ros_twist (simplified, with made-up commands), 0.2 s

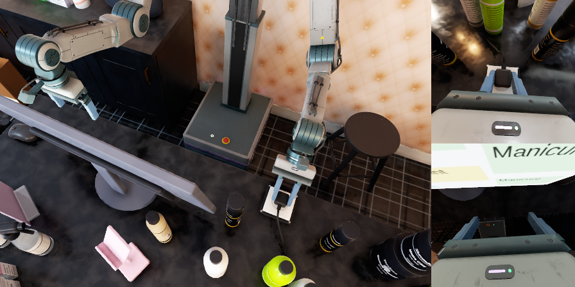R 724 -239 194, 0 0 -100, 0 -100 0, 110. L 701 402 58, 70 0 -72, 0 -100 0, 35. Camera 1037 329 859, -47 -19 -86, -39 92 0

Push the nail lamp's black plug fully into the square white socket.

right_twist: {linear: {x: 0.000, y: 0.000, z: 0.000}, angular: {x: 0.00, y: 0.00, z: 0.00}}
right_gripper: {position: 0.110}
left_twist: {linear: {x: -0.001, y: 0.000, z: -0.032}, angular: {x: -0.02, y: 0.05, z: 0.00}}
left_gripper: {position: 0.026}
